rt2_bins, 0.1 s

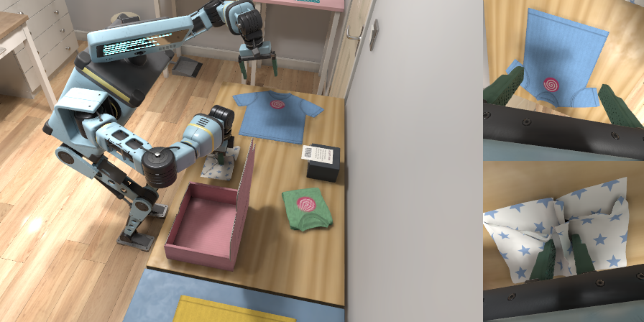R 503 -118 793, 1 0 -100, -5 100 0, 25. L 591 132 1036, 24 1 -97, -97 -5 -24, 110. Base. Camera 755 -1097 1813, -12 69 -71, 98 21 4

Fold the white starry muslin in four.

0 128 128 129 126 129 128 203 128 128 128 128 128 128 0 128 128 128
